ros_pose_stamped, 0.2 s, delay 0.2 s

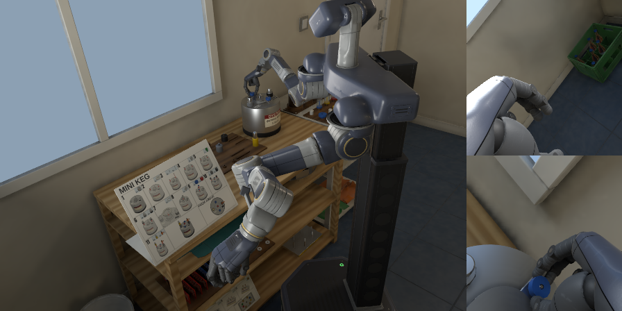R 285 -778 202, 0 1 -100, 87 -50 0, 18, tips 13 29 124, 25 62 126, 6 63 125, -9 40 63, -21 39 57. L 445 501 258, 0 0 -100, -95 -33 0, 45, tips 15 -17 124, 24 -76 126, 7 -77 125, -10 -40 66, -21 -40 60. Base. Camera 406 1125 979, 1 -85 -52, -100 4 -8
right_pose: {position: {x: 0.2852, y: -0.7782, z: 0.2017}, orientation: {x: -0.865, y: -0.501, z: 0.000, w: 0.003}}
right_gripper: {position: 0.0180}
right_thumb: {thumb_x: 0.0127, thumb_y: 0.0294, thumb_z: 0.1238}
right_index: {index_x: 0.0249, index_y: 0.0622, index_z: 0.1256}
right_middle: {middle_x: 0.0063, middle_y: 0.0625, middle_z: 0.1251}
right_ring: {ring_x: -0.0095, ring_y: 0.0404, ring_z: 0.0628}
right_little: {little_x: -0.0211, little_y: 0.0392, little_z: 0.0567}
left_pose: {position: {x: 0.4447, y: 0.5006, z: 0.2580}, orientation: {x: 0.814, y: -0.581, z: -0.001, w: 0.000}}
left_gripper: {position: 0.0446}
left_thumb: {thumb_x: 0.0150, thumb_y: -0.0168, thumb_z: 0.1241}
left_index: {index_x: 0.0238, index_y: -0.0762, index_z: 0.1255}
left_middle: {middle_x: 0.0065, middle_y: -0.0766, middle_z: 0.1254}
left_ring: {ring_x: -0.0099, ring_y: -0.0404, ring_z: 0.0661}
left_little: {little_x: -0.0210, little_y: -0.0395, little_z: 0.0596}
base: {forward: 0.0000, left: 0.0000, turn_left: 0.000}

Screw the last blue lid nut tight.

right_pose: {position: {x: 0.2858, y: -0.7781, z: 0.2025}, orientation: {x: -0.951, y: -0.310, z: 0.001, w: 0.001}}
right_gripper: {position: 0.0030}
right_thumb: {thumb_x: 0.0192, thumb_y: 0.0610, thumb_z: 0.1109}
right_index: {index_x: 0.0215, index_y: 0.0453, index_z: 0.1187}
right_middle: {middle_x: 0.0053, middle_y: 0.0466, middle_z: 0.1177}
right_ring: {ring_x: -0.0099, ring_y: 0.0404, ring_z: 0.0593}
right_little: {little_x: -0.0203, little_y: 0.0399, little_z: 0.0539}
left_pose: {position: {x: 0.4445, y: 0.5010, z: 0.2579}, orientation: {x: 0.814, y: -0.581, z: 0.000, w: 0.001}}
left_gripper: {position: 0.0444}
left_thumb: {thumb_x: 0.0151, thumb_y: -0.0168, thumb_z: 0.1241}
left_index: {index_x: 0.0238, index_y: -0.0759, index_z: 0.1255}
left_ring: {ring_x: -0.0100, ring_y: -0.0405, ring_z: 0.0653}
left_little: {little_x: -0.0207, little_y: -0.0395, little_z: 0.0597}
base: {forward: -0.0001, left: 0.0001, turn_left: 0.000}
